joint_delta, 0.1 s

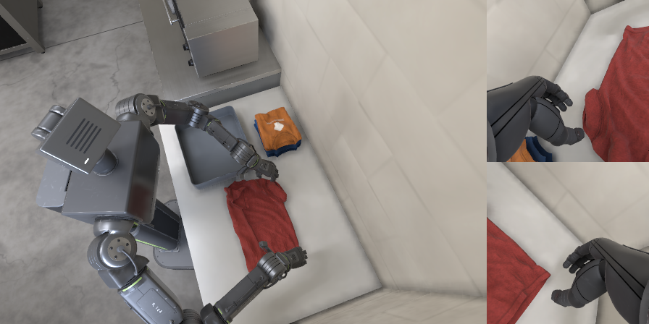R joints 44 46 -60 93 46 -51 24, 570 -203 142, 0 0 -100, 93 36 0, 37, tips 13 15 105, 18 64 105, 3 64 105, -10 64 102, -23 66 92. L joints 24 31 -44 112 18 -75 37, 488 106 141, -1 0 -100, -97 24 1, 37, tips 13 -15 105, 17 -64 105, 3 -64 105, -10 -65 102, -23 -66 92. Torso joints 847. Base. Camera 443 -279 1208, -4 40 -92, 100 -1 -5

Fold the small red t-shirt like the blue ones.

R503476496463495510493501t500500500i500500500m500500500r500500500l500500500 L472503492513473509516501t500501500m500500500r500500500l500500500 B500500500
